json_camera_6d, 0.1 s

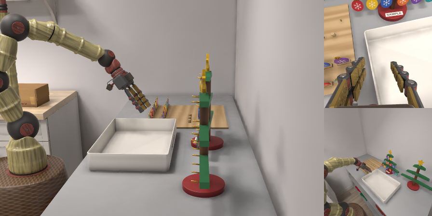R -91 -7 1706, 60 80 5, -29 27 -92, 56. Base. Camera 1410, -3 -96 -26
{"arm": {"position": [-0.091, -0.007, 1.706], "rotation": [0.749, -0.531, -0.397, -0.291, 0.274, -0.917], "gripper": 0.056}, "base": [0.000, 0.000, 0.000]}

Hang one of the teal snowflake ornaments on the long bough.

{"arm": {"position": [-0.105, -0.011, 1.755], "rotation": [0.746, -0.595, -0.301, -0.167, 0.269, -0.948], "gripper": 0.056}, "base": [0.000, 0.000, 0.000]}
